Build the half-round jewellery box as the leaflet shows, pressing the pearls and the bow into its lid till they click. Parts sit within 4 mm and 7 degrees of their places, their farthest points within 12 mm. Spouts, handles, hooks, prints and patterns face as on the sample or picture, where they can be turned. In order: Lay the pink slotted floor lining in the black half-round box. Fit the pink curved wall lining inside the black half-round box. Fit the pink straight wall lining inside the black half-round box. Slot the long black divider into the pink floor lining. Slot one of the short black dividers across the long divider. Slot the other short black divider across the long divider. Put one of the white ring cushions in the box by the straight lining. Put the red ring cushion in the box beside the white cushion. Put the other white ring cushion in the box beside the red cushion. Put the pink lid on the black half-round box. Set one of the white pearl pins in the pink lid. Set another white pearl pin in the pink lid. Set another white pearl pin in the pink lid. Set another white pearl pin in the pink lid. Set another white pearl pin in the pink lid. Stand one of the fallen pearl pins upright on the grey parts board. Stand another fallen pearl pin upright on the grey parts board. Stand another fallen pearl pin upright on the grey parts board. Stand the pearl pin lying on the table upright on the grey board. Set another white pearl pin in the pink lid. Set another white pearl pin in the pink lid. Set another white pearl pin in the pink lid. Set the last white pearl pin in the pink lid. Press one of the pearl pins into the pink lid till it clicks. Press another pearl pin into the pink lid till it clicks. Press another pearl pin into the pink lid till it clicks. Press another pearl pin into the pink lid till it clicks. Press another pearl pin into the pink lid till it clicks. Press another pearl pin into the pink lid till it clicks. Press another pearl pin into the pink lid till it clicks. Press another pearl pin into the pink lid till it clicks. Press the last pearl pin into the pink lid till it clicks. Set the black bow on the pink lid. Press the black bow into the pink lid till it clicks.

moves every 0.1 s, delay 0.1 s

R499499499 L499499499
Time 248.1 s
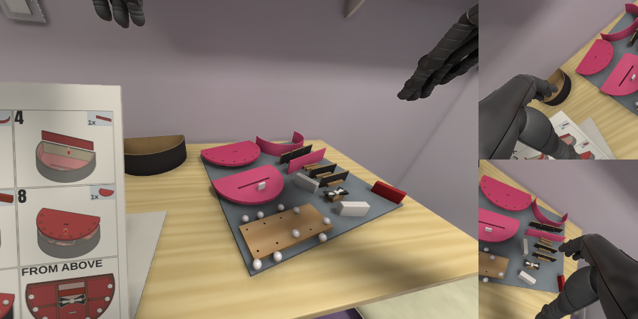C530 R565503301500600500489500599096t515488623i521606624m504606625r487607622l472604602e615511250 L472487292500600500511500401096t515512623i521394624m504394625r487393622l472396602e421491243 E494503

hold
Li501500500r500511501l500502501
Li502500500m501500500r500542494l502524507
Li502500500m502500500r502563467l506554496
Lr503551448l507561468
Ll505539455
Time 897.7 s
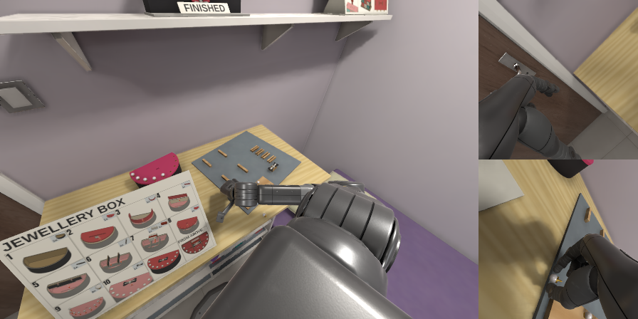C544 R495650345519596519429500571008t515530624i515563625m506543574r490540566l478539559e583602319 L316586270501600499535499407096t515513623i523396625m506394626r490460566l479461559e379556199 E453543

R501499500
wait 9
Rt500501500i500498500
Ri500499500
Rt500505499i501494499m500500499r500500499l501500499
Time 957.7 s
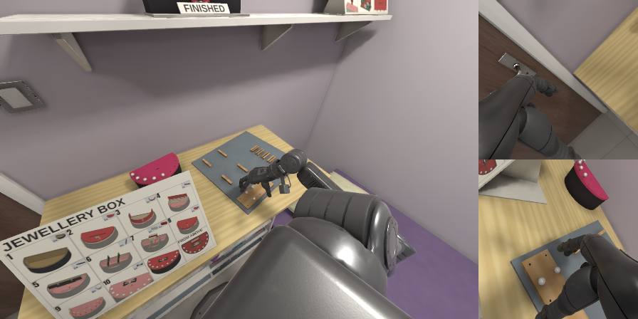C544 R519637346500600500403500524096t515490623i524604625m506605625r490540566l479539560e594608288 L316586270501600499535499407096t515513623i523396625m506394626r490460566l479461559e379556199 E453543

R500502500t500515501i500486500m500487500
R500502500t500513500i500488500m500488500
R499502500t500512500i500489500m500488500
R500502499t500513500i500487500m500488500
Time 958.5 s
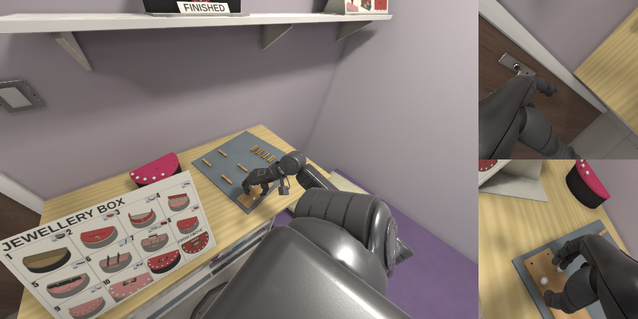C544 R519639346500600500403500524038t515520624i524572625m506573625r490540566l479539560e593609287 L316585270501600499535499407096t515513623i523396625m506394626r490460566l479461559e379556199 E453543

R500503500t500509500i500494500m500495500
R500503500t500503500i500496500m500495500
R500502499t500504500
R500502499t501509497i499494498m500494498r500500499l500500499
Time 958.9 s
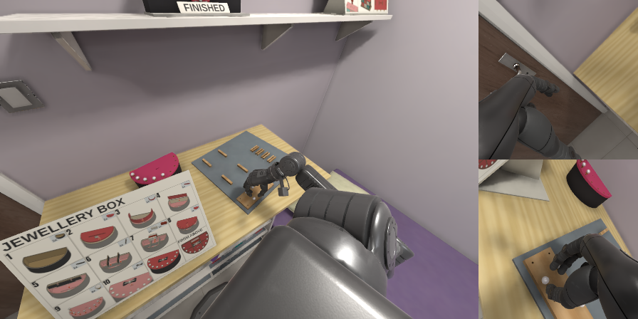C544 R519641346500600500403500524020t515528625i524563626m506564625r490540566l479539560e593609287 L316586270501600499536499407096t515513623i523396625m506394626r490460566l479461559e379556199 E453543

R500502500t500502500i500499500m500499500r500501500l500501500
R500502500499501500500i500501500
R499502500t500497501r500500501
R499502500
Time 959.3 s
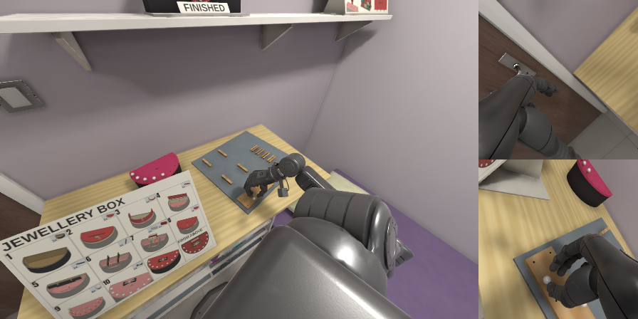C544 R519642345500600500403500525016t515531624i524562625m506562625r490541566l479540560e593609286 L316586270501600499536499407096t515513623i523396625m506394626r490460566l479461559e379556199 E453543

R500502500l500499500
R500502500
R500502499
R500502500
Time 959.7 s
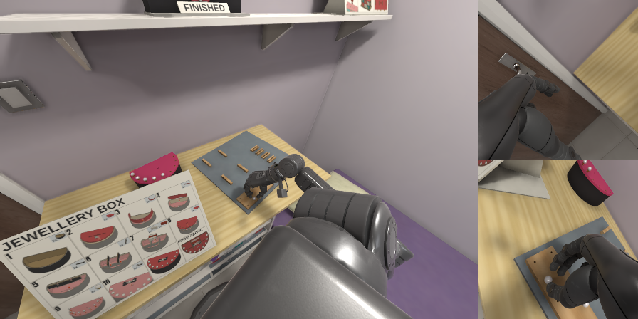C544 R518643345500600500403500525017t515531624i524563625m506562625r490540566l479539560e593610286 L316586270501600499535499407096t515513623i523396625m506394626r490460566l479461559e379556199 E453543

R500503500
R500505500
R500508500
R500509500
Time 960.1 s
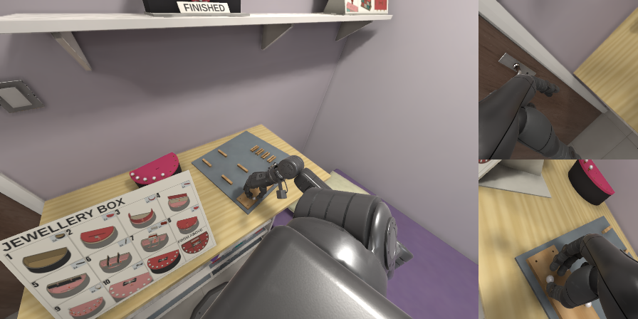C544 R518645345500600499403500525017t515531624i524563625m506562625r490540566l479539560e592610286 L316586270501600499535499407096t515513623i523396625m506394626r490460566l479461559e379556199 E453543

R500508500
R500505500
hold
hold
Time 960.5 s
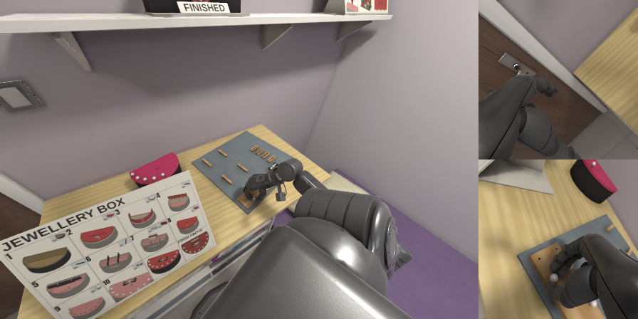C544 R518648345500600500403500525017t515531624i524563625m506562625r490540566l479539560e592611285 L316586270501600499535499407096t515513623i523396625m506394626r490460566l479461559e379556199 E453543

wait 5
Rt500502500i500498500m500497500
Rt500504500i500496500m500495500
Ri500496500m500495500
Rt500504500i500496500m500495500
Rt500504500i500495500m500495500
